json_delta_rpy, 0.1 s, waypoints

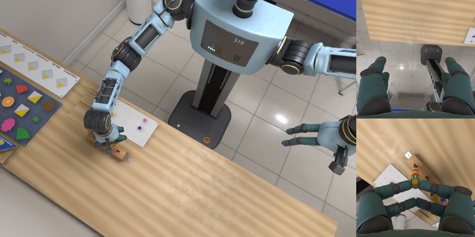R 582 -248 163, 0 0 -100, 70 -71 0, 8, tips 19 -12 109, 19 12 108, -19 6 107, -19 -5 107. L 404 342 518, 0 0 -100, 0 -100 0, 112, tips 19 66 131, 19 -66 131, -19 -66 131, -19 66 131. Base. Camera 716 68 1078, -36 -12 -93, -47 88 6

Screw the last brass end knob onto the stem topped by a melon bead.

{"right": {"position": {"x": -4.9, "y": 10.2, "z": -0.2}, "rotation": {"roll": 0.0, "pitch": 0.0, "yaw": -35.5}, "grip": 0.00, "thumb": {"thumb_x": 0.0, "thumb_y": 5.8, "thumb_z": -3.6}, "index": {"index_x": 0.0, "index_y": -8.6, "index_z": -6.0}, "middle": {"middle_x": 0.0, "middle_y": -6.0, "middle_z": -4.9}, "ring": {"ring_x": 0.0, "ring_y": 5.9, "ring_z": -4.9}}, "left": {"position": {"x": -0.4, "y": -0.2, "z": 0.3}}, "base": {"forward": 0.2, "left": 0.4, "turn_left": 0.0}}
